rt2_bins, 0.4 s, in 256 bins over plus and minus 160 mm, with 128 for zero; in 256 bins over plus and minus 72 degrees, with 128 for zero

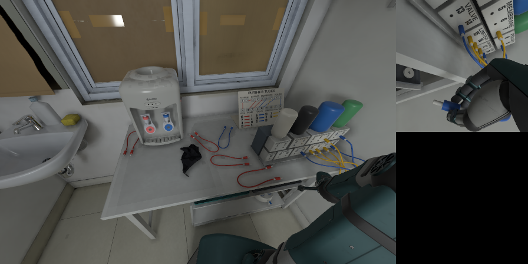R 430 -322 776, 4 -38 -92, 92 -34 19, 8, tips 15 32 125, 22 56 126, 4 54 125. Base. Camera 22 190 1397, 73 15 -66, 20 -98 0

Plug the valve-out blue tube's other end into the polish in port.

0 134 121 199 157 134 105 255 128 128 128 128 128 128 128 128 128 128 128 128
